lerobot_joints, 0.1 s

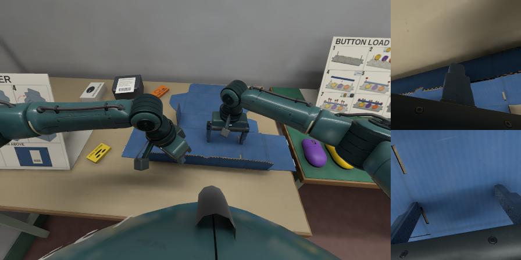R joints 68 18 -82 74 69 -85 56, 514 -71 15, 1 0 -100, 0 100 0, 110. L joints 72 41 -88 120 71 -73 41, 378 72 75, 10 -26 -96, 63 77 -14, 0. Torso joints 368. Base. Head 5 48. Camera 104 6 514, 67 5 -74, 8 -100 0
{"right_j1.pos": 68.0, "right_j2.pos": 18.0, "right_j3.pos": -81.9, "right_j4.pos": 74.3, "right_j5.pos": 69.1, "right_j6.pos": -85.2, "right_j7.pos": 55.8, "right_grip.pos": 100, "left_j1.pos": 72.1, "left_j2.pos": 40.7, "left_j3.pos": -87.8, "left_j4.pos": 120.1, "left_j5.pos": 70.8, "left_j6.pos": -72.9, "left_j7.pos": 41.5, "left_grip.pos": 0, "t1.pos": 367.7, "forward.pos": 0.0, "left.pos": 0.0, "turn_left.pos": 0.0, "pan.pos": 4.6, "tilt.pos": 48.1}

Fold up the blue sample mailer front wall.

{"right_j1.pos": 66.9, "right_j2.pos": 17.1, "right_j3.pos": -83.1, "right_j4.pos": 72.5, "right_j5.pos": 68.3, "right_j6.pos": -84.2, "right_j7.pos": 55.4, "right_grip.pos": 100, "left_j1.pos": 71.4, "left_j2.pos": 40.1, "left_j3.pos": -84.6, "left_j4.pos": 110.5, "left_j5.pos": 81.0, "left_j6.pos": -71.7, "left_j7.pos": 36.6, "left_grip.pos": 0, "t1.pos": 366.5, "forward.pos": 0.0, "left.pos": 0.0, "turn_left.pos": 0.0, "pan.pos": 4.5, "tilt.pos": 48.1}
